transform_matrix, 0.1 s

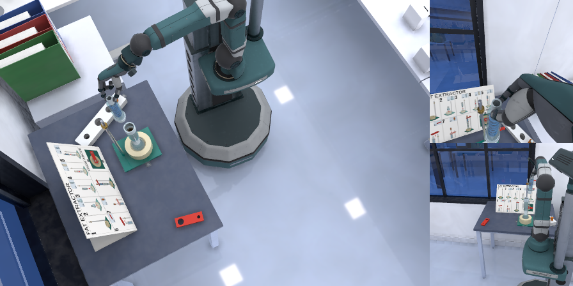R 171 -506 466, 52 -30 -80, -51 -86 -1, 8, tips 16 31 124, 15 63 125, 7 45 63. Base. Camera 967 -401 1959, -31 11 -94, 37 93 -1
matrix: 0.686 -0.507 0.522 0.171 -0.412 -0.862 -0.296 -0.506 0.600 -0.012 -0.800 0.466; gripper: 0.008; thumb: 0.016 0.031 0.124; index: 0.015 0.063 0.125; middle: 0.007 0.045 0.063
base: 0.000 0.000 0.000

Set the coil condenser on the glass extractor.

matrix: 0.704 -0.469 0.534 0.192 -0.381 -0.883 -0.272 -0.491 0.600 -0.012 -0.800 0.468; gripper: 0.000; thumb: 0.018 0.046 0.119; index: 0.018 0.047 0.120; middle: 0.006 0.045 0.063
